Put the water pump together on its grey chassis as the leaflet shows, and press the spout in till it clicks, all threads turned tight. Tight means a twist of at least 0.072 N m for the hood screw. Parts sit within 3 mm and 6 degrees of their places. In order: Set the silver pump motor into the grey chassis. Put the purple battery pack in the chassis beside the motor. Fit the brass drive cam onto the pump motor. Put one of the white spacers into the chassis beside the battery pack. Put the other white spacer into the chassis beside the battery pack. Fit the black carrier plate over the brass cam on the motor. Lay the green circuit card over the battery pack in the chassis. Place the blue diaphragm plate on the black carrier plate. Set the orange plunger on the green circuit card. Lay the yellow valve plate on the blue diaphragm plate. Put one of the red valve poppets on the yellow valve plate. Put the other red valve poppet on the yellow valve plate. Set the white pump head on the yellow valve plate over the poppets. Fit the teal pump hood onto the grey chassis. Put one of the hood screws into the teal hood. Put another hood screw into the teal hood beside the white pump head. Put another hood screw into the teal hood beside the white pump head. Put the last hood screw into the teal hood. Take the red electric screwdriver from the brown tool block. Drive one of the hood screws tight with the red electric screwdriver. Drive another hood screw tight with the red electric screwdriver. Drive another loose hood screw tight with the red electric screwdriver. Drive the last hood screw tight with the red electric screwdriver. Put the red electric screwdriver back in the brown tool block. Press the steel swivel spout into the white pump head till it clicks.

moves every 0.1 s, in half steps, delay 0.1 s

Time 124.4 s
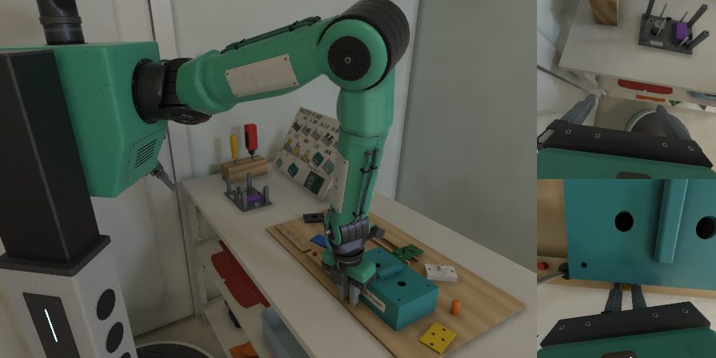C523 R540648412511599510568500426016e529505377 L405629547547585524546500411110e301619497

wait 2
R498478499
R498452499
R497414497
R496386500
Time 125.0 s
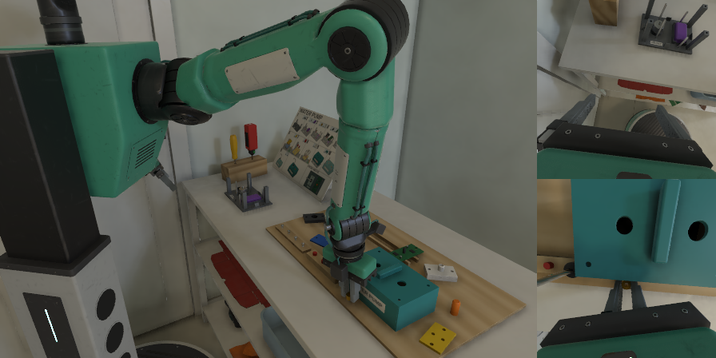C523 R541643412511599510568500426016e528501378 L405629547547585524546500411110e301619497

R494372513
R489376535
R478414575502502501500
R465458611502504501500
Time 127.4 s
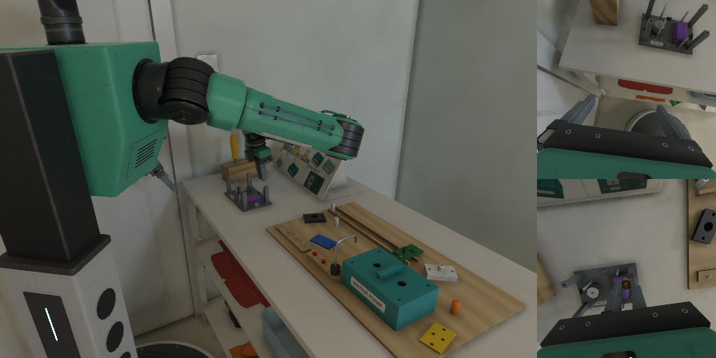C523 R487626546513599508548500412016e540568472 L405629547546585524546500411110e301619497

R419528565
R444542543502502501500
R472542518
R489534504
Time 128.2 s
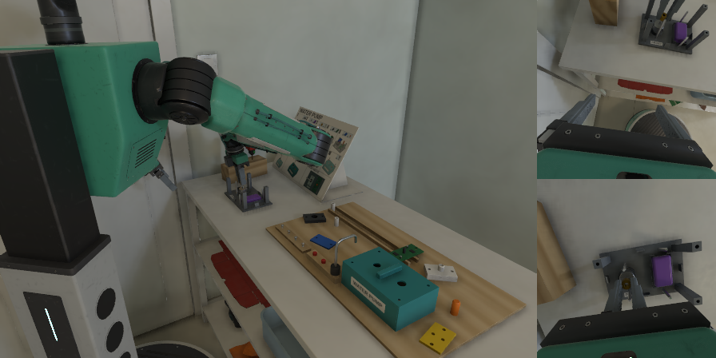C523 R469636562513599508546501411016e525579489 L405629547547585524546500411110e301619496

R499498497
R499502497
R499508497
R499510497
R499508497
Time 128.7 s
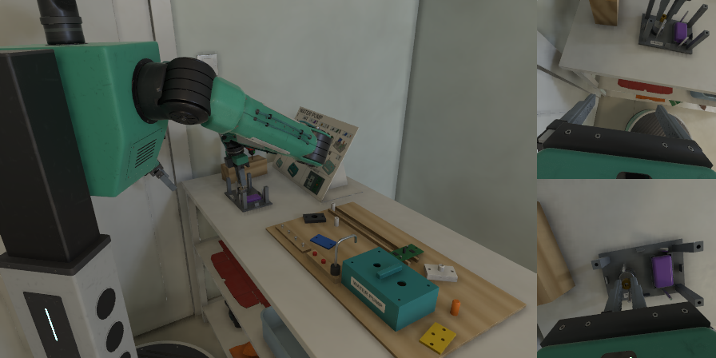C523 R469638561513599508546501411016e525579489 L405629547547585524546500411110e301619496

R498506499501500498500
R498506499
R498506499
R499508497
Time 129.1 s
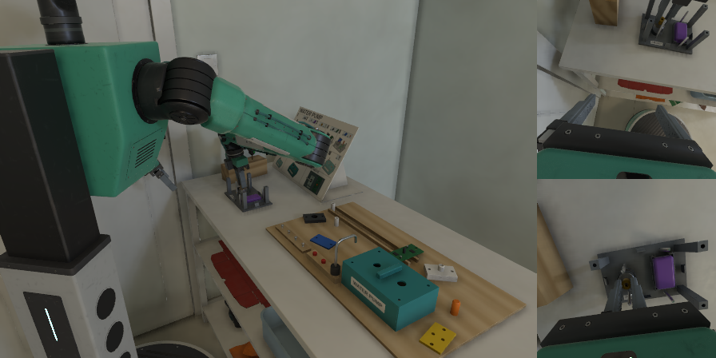C523 R469639562514599508546501411016e524579489 L405629547547585524546500411110e301619496

R499508497
R499508497
hold
hold
R498498499
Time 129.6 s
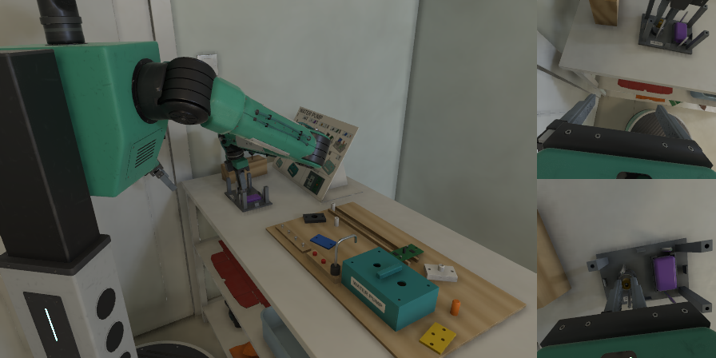C523 R469641561514599508546501411016e524580489 L405629547547585524546500411110e301619497

hold
hold
hold
R499498497500500500510
R499498497500500500507
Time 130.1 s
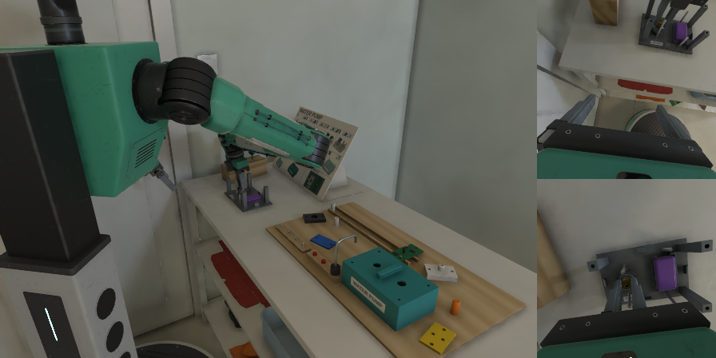C523 R469641562514599508546501411016e524580489 L405629547547585524546500411110e301619497

hold
R500488500
R499470497
R515442491500498500500
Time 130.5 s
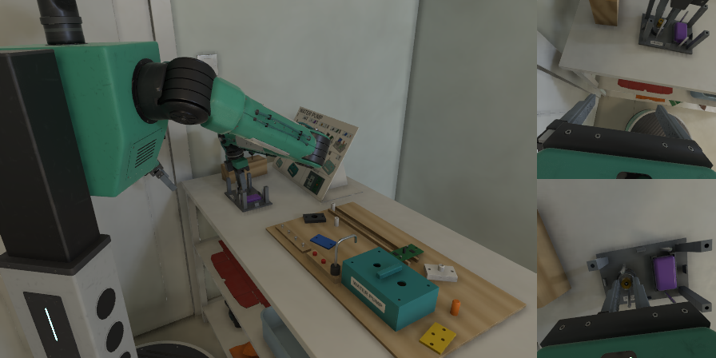C523 R469640561514599508546500411023e524580489 L405629547547585524546500411110e301619496

R537420481499498502500
R572430466498496504500
R603468449496492505500
R624498441496490505500
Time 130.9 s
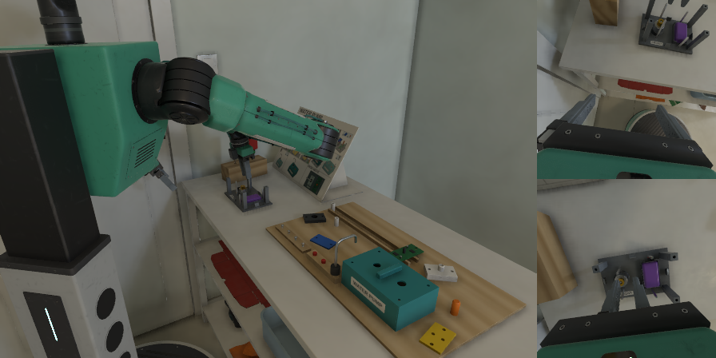C523 R476627558512599508548501412023e532573484 L405629547547585524546500411110e301619496

R627510438495488507505
R626512437495486507500
R623512438495486507500
R626512437495486507500
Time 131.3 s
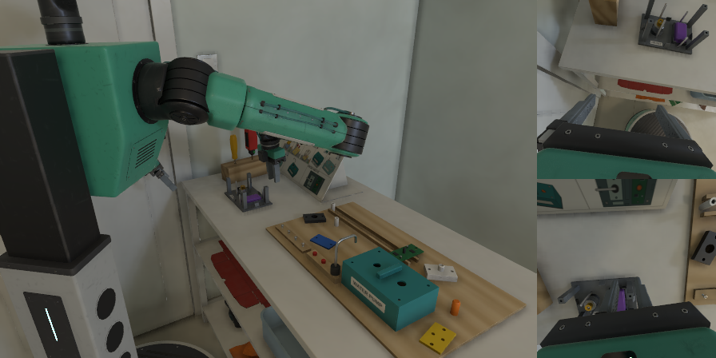C523 R502628546508600505555500417028e545563463 L405629547547585524546500411110e301619496

R626510437495486507500
R625510439495486507500
R622510440496488505500
R608512447497492503500
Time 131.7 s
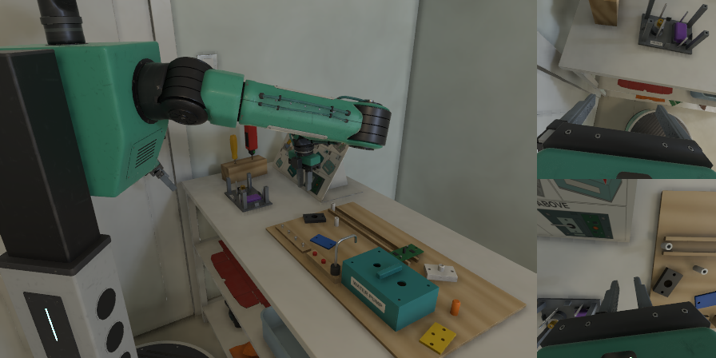C523 R529631533502600502564500423028e551552445 L405629547547585524546500411110e301619497

R590514454497494503500
R559518469
R527524483500498500500
R505520493
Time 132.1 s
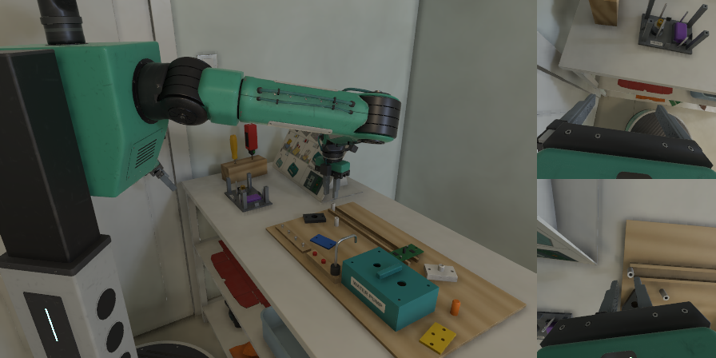C523 R548635524500600500567500426028e552546437 L405629547547585524546500411110e301619497

R498508499
hold
hold
hold
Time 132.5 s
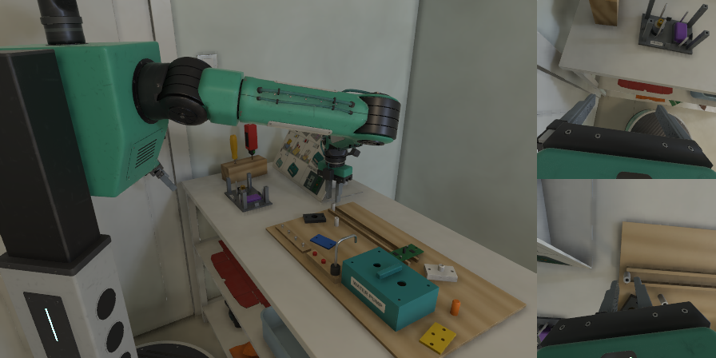C523 R549638523500600500568500426028e552547437 L405629547547585524546500411110e301619497

hold
R499514497
R499528497
R499532497
R498522499
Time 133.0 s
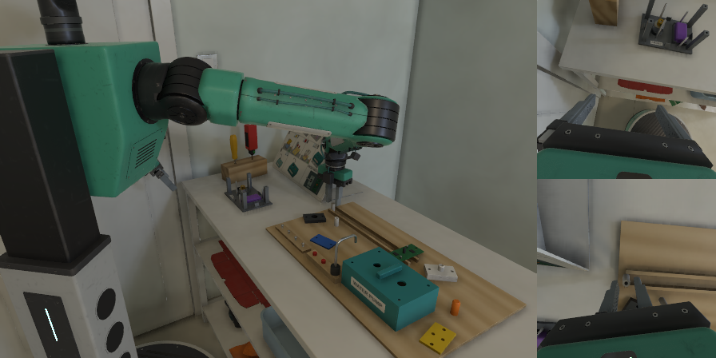C523 R550642523500600500568500426028e552548438 L405629547547585524546500411110e301619497

R498512499
hold
hold
R497496497500500500472
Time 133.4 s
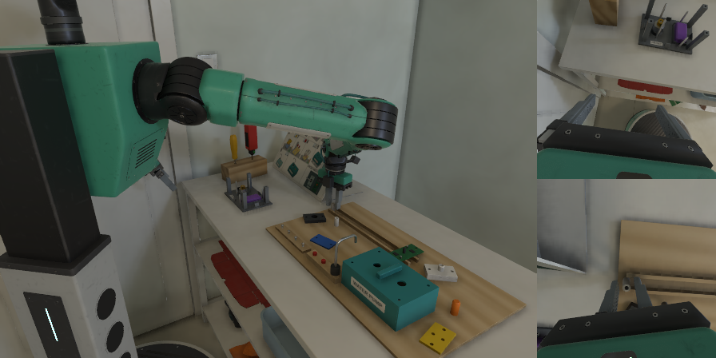C523 R550644523500600500568500426028e552550439 L405629547547585524546500411110e301619497

hold
hold
R498498499
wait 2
R496476500
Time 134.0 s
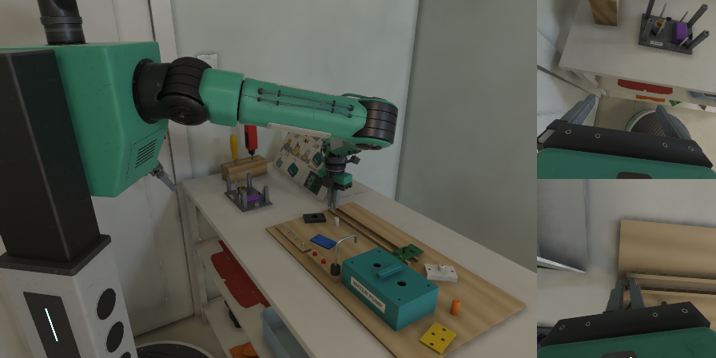C523 R549644523500600500568500426012e552550439 L405629547547585524546500411110e301619497

R485456504
R445448522500506500500
R401454542500510500500
R374462554500514500500
